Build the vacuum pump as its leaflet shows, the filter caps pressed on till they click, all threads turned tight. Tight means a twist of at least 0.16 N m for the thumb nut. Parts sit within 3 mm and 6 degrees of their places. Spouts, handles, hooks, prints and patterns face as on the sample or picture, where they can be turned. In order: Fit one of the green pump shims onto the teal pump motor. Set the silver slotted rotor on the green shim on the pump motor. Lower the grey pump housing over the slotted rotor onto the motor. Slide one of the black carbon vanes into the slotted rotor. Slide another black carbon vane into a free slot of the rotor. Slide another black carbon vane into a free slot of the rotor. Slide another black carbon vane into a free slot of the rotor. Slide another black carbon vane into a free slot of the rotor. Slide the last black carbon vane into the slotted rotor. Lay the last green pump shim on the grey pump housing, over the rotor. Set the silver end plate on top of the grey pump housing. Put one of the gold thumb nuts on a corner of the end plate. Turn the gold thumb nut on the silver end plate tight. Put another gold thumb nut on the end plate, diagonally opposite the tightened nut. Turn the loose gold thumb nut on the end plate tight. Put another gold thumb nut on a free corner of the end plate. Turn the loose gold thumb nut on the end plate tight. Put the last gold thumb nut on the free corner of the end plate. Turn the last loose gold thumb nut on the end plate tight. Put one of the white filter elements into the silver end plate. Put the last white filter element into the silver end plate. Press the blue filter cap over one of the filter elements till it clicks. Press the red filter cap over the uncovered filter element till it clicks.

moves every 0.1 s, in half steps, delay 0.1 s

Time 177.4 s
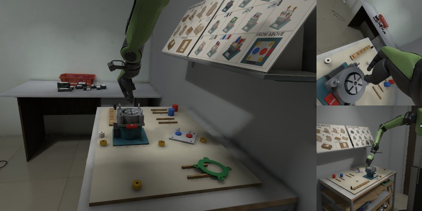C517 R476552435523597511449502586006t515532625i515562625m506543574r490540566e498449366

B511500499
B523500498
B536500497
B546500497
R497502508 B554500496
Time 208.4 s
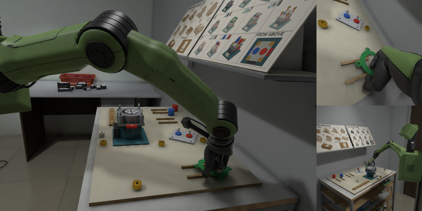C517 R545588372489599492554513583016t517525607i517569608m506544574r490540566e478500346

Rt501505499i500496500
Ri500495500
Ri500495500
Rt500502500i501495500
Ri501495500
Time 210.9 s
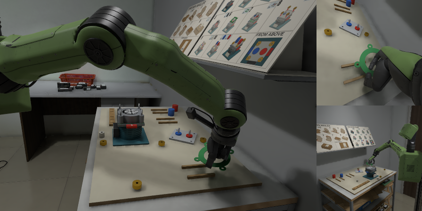C517 R545580372487599495549511587004t518532608i520558608m506545563r490542556e478498346

R489490523504494502500
R479480546506488503500
R465466562508482503500
R449454573511478505500
R440450572511474505500
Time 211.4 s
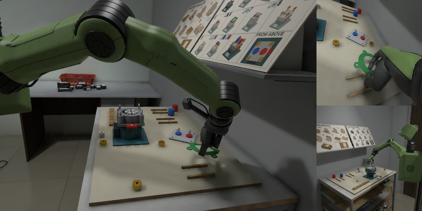C517 R537573386484599499537507593004t518533607i520558609m506545563r490542556e476492347

R436452567511472505500
R434452563509474505500
R429452562509474507500
R423456560507474505500
R419460555504474504500
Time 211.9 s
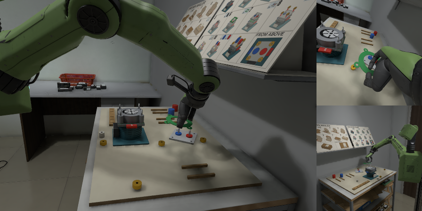C517 R516560405479598502509500600004t518533607i520558609m506545563r490542556e471482349

R416464551502476504500
R410468546500476502500
R405474540498474502500
R402482533498474500500
R405494525498472496500
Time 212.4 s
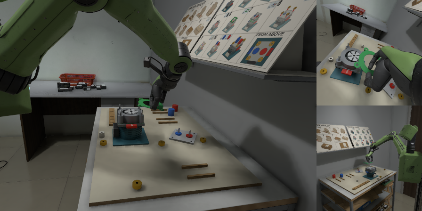C517 R491553417479598495485502599004t518533607i520558609m506545563r490542556e464470352

R414506516499470494500
R445520508501478492500
R477526503503488494500
R494518499502494498500
hold
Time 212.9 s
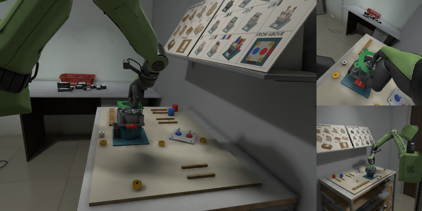C517 R481557418485599493470502595004t518533607i520558609m506545563r490542556e462467354

R500502500500500500500
R500500500
hold
hold
hold
R500498500502502500500
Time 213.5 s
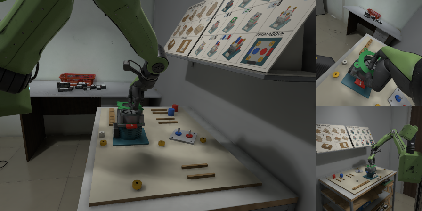C517 R481557418485599493470502595004t518533607i520558609m506545563r490542556e462467354

R502498502502504500500
R502498500502504500500
R502498500502504502500
R502498500502504502500
hold
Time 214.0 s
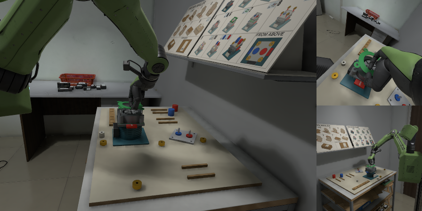C517 R482557419484599495474500596004t518533607i520558609m506545563r490542556e463468352

R500498502502502500500
R500498502
hold
hold
hold
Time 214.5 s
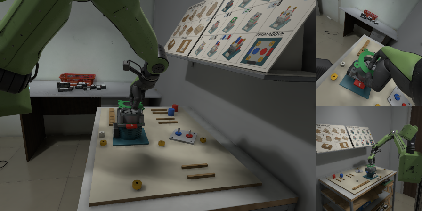C517 R482556419484599496475499597004t518533607i520558609m506545563r490542556e462468352

R500502500
R500504500
R500508500
R498508500502500500500
R498508500t502511493r500501500
R500510500
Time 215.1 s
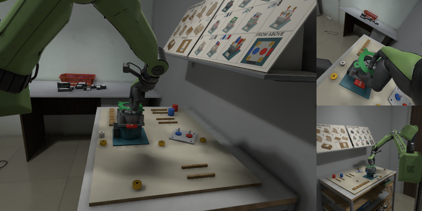C517 R482558419483599497474498597004t518533607i520558609m506545563r490543556e463469351

R500510502502500498500
R500508502
R500506500
R500506500
hold
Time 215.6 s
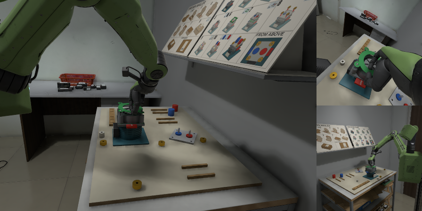C517 R482560419484599498474498597003t518533607i520558609m506545563r490543556e464471351

hold
hold
hold
R500498502
R500496502498500500500
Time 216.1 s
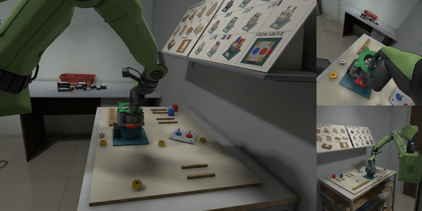C517 R482560419484599498474498597003t518533607i520558609m506545563r490543556e464471351

R498494502496498500500
hold
R500498500498498500500
R500498500
hold
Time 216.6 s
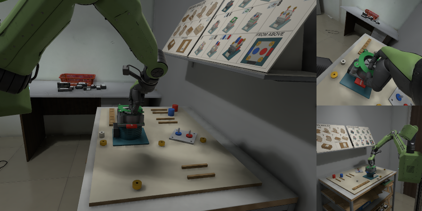C517 R482560419485599496473500596003t519533607i520558609m506545563r490543556e464469353

Rt502510494i500490494
hold
hold
R502504502
R502508502
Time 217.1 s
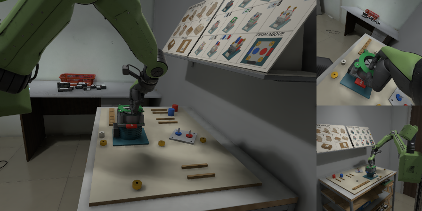C517 R481560419485599496473500596003t517533607i518559609m506545563r490543556e464469353

R500512502500500498500e504504500
R500510500
R500508502
R500508502500502500500
R502504500
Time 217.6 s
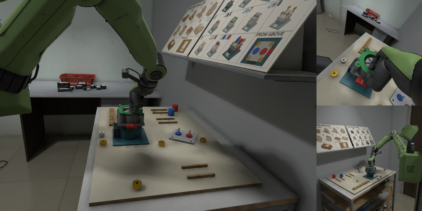C517 R481562419486599496473500596004t518533607i518558609m506545563r490543556e465470353

hold
hold
Rt502508496i501492496
Rt501503499i501497499
Rt500499500i500501500
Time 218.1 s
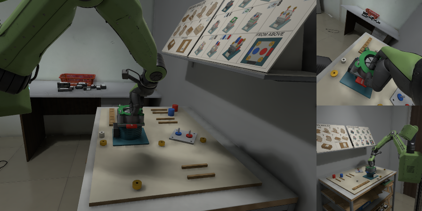C517 R481563419486599496473500596004t517533607i518558609m506545563r490543556e465470353

Rt500498500i500502500
Rt500496501i499504500
Rt500495501i499505500
Rt500496500i499507499m500499505r500498504
Rt500498499m500498507r500499505
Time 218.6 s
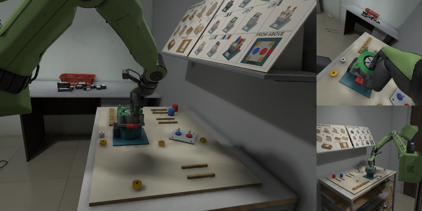C517 R482563419486599496473500596012t518528607i517564609m506544564r490543557e465470353

Ri500502499m500499507r500499505
Rm500500506r500499505
Rr500499505
Rr500499504
Rm500500501
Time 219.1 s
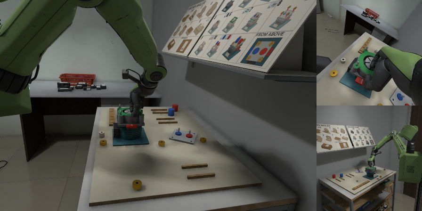C517 R482563419486599496473500596013t518527607i517567608m506543573r490540566e465470353

hold
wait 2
R500478502500498500500
R500460502
R498470500
hold
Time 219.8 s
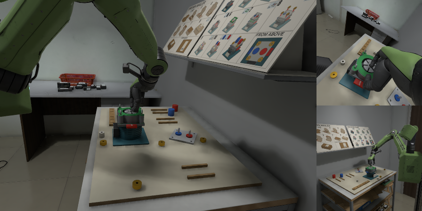C517 R481557419486599496472500596013t518527607i517567608m506543574r490540566e462468352

hold
hold
hold
R498500500500500500500t500498504i499504506
Rt500488514i497516515
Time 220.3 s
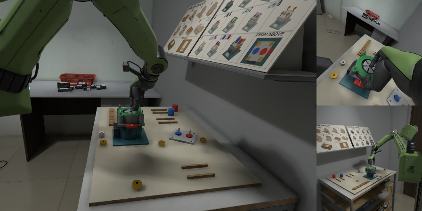C517 R481557419485599496472500596014t518526608i517568610m506543574r490540566e462468352

R500500500t499474517i497529516
Rt498467511i499531508
Rt499474502
Rt498487498i501508498
Rt499495499
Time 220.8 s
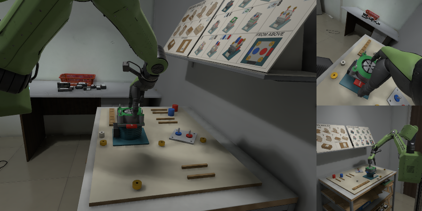C517 R481557419485599496472500596069t516489623i515604624m506543574r490540566e462468352

hold
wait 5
R500498500
R500490500e500490500
R500480500e500480502
R500470500e502470502
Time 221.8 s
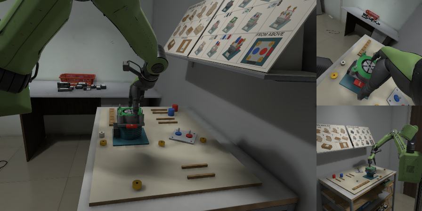C517 R482555419485599496472500596072t515488623i515605623m506543574r490540566e462466352

R500462500e500462500
R500454500e498456500
R498446500e494452499
R498450500e496454500
R500458500e500458500
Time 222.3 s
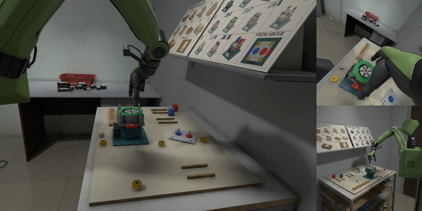C517 R481542419485599496472500596072t515488623i515605623m506543574r490540566e462454352

R500458500e500458500
R500456500e500458500
R500460500e502460500
R500460500e502460502
R500460500e500460500
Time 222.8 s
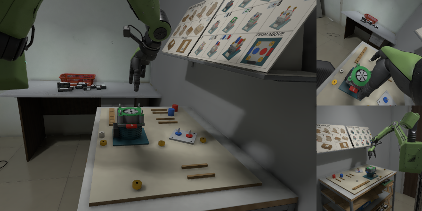C517 R482531419485599496472500596072t515488623i515605623m506543574r490540566e462442352

R500462500e500460500
R498460500e500460500
R498460500e500460500
R500460500e500460500
R500458500e500460500
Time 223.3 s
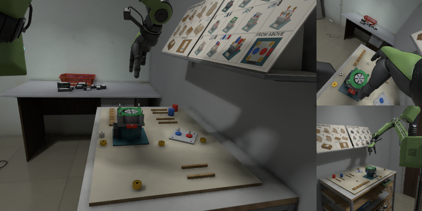C517 R481520419485599496472500596072t515488623i515605623m506543574r490540566e462431352

R500458500e500458500
R500458500e500458502
R500460500e500460502
R500462500e500460500
R500466500e504462500
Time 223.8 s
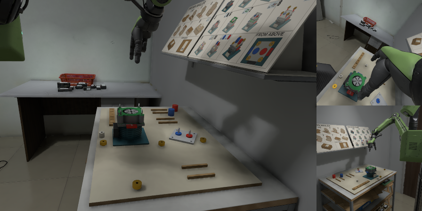C517 R482509419485599496472500596072t515488623i515605623m506543574r490540566e462420352

R498476500e506468503
R498488500
hold
hold
hold
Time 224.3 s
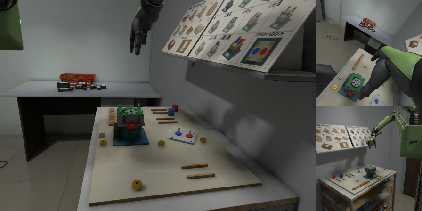C517 R481505419485599496472500596072t515488623i515605623m506543574r490540566e463416352

R500498500
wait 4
B500500501
B500500509
B500500524
B500500542
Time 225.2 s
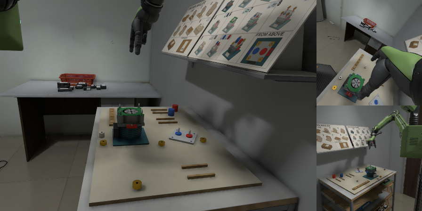C517 R481505422486599496469500595072t515488623i515605623m506543574r490540566e464416355

B500500555
B500500563
B500500566
B500500565
B500500558
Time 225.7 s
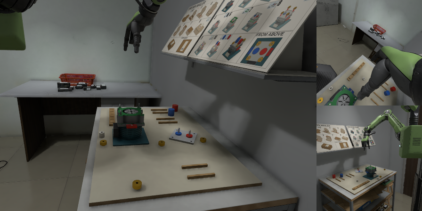C517 R473505449487599492448500585072t515488623i515605623m506543574r490540566e472416380

B500500547
B500500531
B500500514
hold
hold
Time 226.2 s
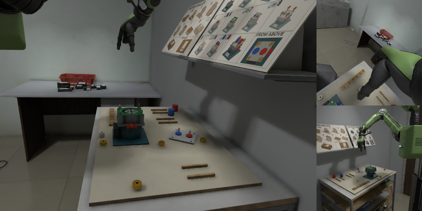C517 R467505460488599491439500579072t515488623i515605623m506543574r490540566e473415392

B500500500
hold
hold
hold
hold
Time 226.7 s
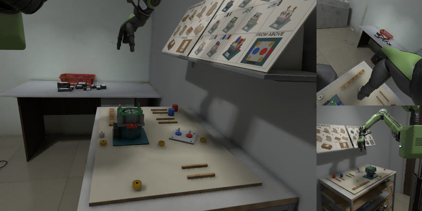C517 R467505461488599491439500579072t515488623i515605623m506543574r490540566e473416392

hold
B500500501
B500500507
B500500517
B500500529
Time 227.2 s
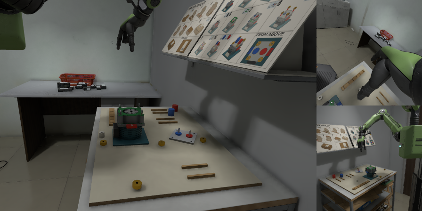C517 R466505463488599491438500578072t515488623i515605623m506543574r490540566e473416394

B500500540
R498500502 B500500550
B500500558
B500500565
B500500570
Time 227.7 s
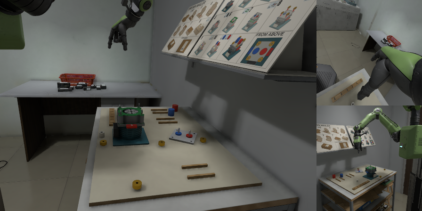C517 R451505482490599489423500564072t515488623i515605623m506543574r490540566e472416416

B500500574
B500500577
B500500578
B500500576
B500500573
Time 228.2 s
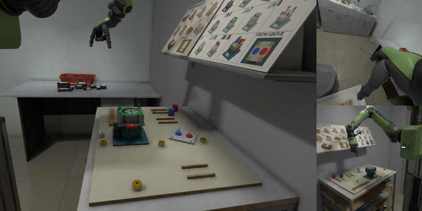C517 R424505504494599486408500540072t515488623i515605623m506543574r490540566e463415447

B500500569
B500500563
B500500555
B500500545
B500500535
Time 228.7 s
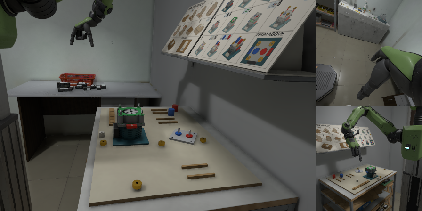C517 R399505515497599485402500518072t515488623i515605623m506543574r490540566e450415469

B500500525
B500500514
B504500504
B515500499
B530500499
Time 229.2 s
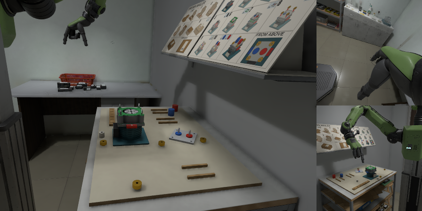C517 R393504518498599485401500513072t515488623i515605623m506543574r490540566e446415476

B538500500
R496506514 B536500501
B523500500
B508500498
B499500491
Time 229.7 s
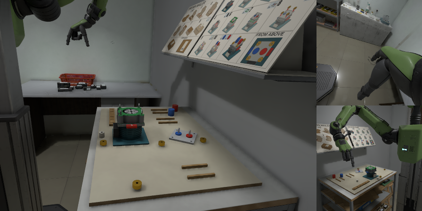C517 R389505535498599484401500513072t515488623i515605623m506543574r490540566e442416490

B498500481
B499500470
B500500460
R501502506 B501500451
B501500443
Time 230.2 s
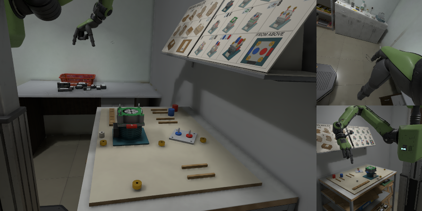C517 R403505529496599485403500525072t515488623i515605623m506543574r490540566e451416478

B500500436
B500500431
B500500427
B500500423
B500500422
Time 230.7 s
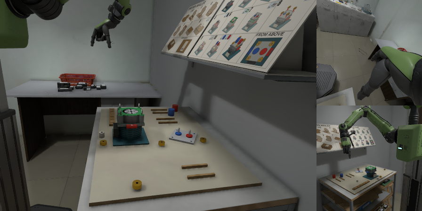C517 R435505511492599487415500553072t515488623i515605623m506543574r490540566e464416451

B500500421
B500500422
B500500425
B500500430
B500500435
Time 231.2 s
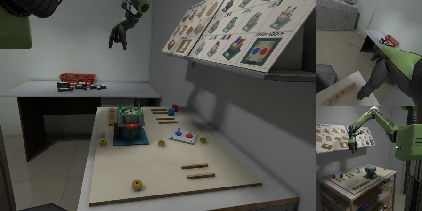C517 R456505488489599490431500573072t515488623i515605623m506543574r490540566e470416420

B500500441
B500500449
B500500459
B500500468
B500500478
